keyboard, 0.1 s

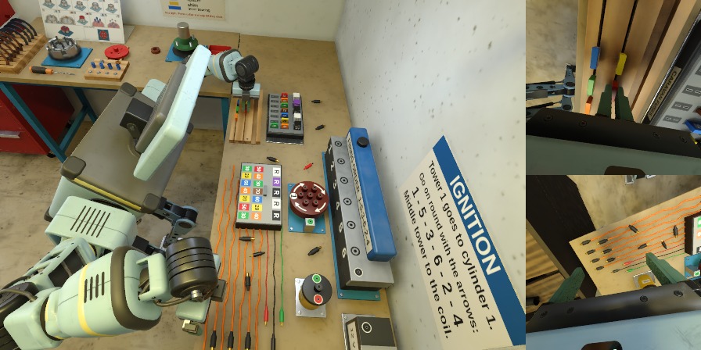R -80 644 138, 0 100 0, 17 0 99, 110. L -21 867 981, 0 100 0, 100 0 -3, 8. Base. Camera 912, 5 81 58, 100 -6 0

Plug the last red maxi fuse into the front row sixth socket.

L> d8 r16 s5 q6 x8
